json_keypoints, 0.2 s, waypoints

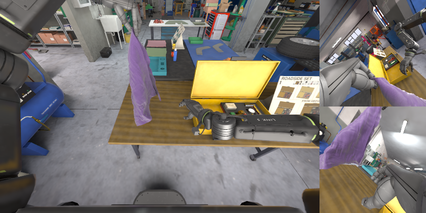R 471 -117 1014, 41 32 -85, 82 28 50, 50, tips 13 8 104, 18 71 105, 3 70 105, -11 71 102, -23 73 92. L 562 82 1321, 4 -25 -97, -15 95 -26, 0, tips 9 -33 106, 15 -42 105, 2 -40 106, -10 -38 102, -23 -40 92. Base. Head 0 48. Camera 133 -1 1421, 67 0 -74, 0 -100 0
{"right": {"points": [421.7, -155.1, 1116.7, 442.7, -126.9, 996.8, 500.0, -107.4, 1031.8], "thumb": [12.8, 8.2, 104.3], "index": [17.7, 70.9, 105.2], "middle": [3.2, 70.4, 105.2], "ring": [-10.6, 71.2, 102.0], "little": [-23.3, 72.7, 92.0]}, "left": {"points": [557.7, 112.3, 1437.3, 560.8, 91.3, 1318.7, 563.8, 72.2, 1323.9], "thumb": [9.4, -33.2, 105.5], "index": [14.7, -41.6, 105.1], "middle": [2.0, -40.4, 105.8], "ring": [-10.4, -38.3, 102.0], "little": [-23.0, -39.7, 91.5]}, "base": [0.0, 0.0, 0.000], "head": [-0.001, 0.830]}

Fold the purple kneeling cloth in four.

{"right": {"points": [436.2, -151.0, 1114.0, 452.6, -100.1, 1001.0, 515.0, -97.7, 1032.8], "thumb": [12.9, 7.1, 104.4], "index": [17.5, 71.3, 105.1], "middle": [3.5, 70.5, 105.1], "ring": [-10.4, 70.8, 102.3], "little": [-22.9, 72.8, 91.6]}, "left": {"points": [557.7, 112.3, 1437.5, 560.7, 91.3, 1319.0, 563.7, 72.2, 1324.1], "thumb": [15.2, -56.1, 95.8], "index": [16.8, -29.2, 99.6], "middle": [3.8, -33.3, 102.1], "ring": [-10.4, -38.8, 101.9], "little": [-22.7, -40.0, 91.3]}}
